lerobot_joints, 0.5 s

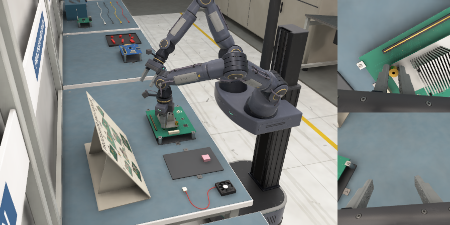R joints 0 23 -12 112 44 10 103, 544 -237 115, 60 22 -77, 34 -94 0, 78. L joints 7 53 32 77 -49 69 1, 560 118 67, 0 0 -100, -61 -79 0, 17. Torso joints 523. Base. Camera 956 1341 908, -28 -81 -52, -95 32 0
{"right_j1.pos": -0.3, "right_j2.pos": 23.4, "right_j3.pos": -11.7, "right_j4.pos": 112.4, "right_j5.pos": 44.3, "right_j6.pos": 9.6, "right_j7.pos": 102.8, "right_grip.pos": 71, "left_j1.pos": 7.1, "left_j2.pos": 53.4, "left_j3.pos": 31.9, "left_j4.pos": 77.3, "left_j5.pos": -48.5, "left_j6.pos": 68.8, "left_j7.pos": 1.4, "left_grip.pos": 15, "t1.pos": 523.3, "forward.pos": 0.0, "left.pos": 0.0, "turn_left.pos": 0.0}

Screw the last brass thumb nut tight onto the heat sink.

{"right_j1.pos": -0.3, "right_j2.pos": 23.4, "right_j3.pos": -11.6, "right_j4.pos": 112.5, "right_j5.pos": 44.3, "right_j6.pos": 9.6, "right_j7.pos": 102.8, "right_grip.pos": 71, "left_j1.pos": 12.0, "left_j2.pos": 56.5, "left_j3.pos": 41.2, "left_j4.pos": 77.0, "left_j5.pos": -55.7, "left_j6.pos": 73.3, "left_j7.pos": -58.8, "left_grip.pos": 0, "t1.pos": 523.5, "forward.pos": -0.1, "left.pos": 0.1, "turn_left.pos": 0.0}
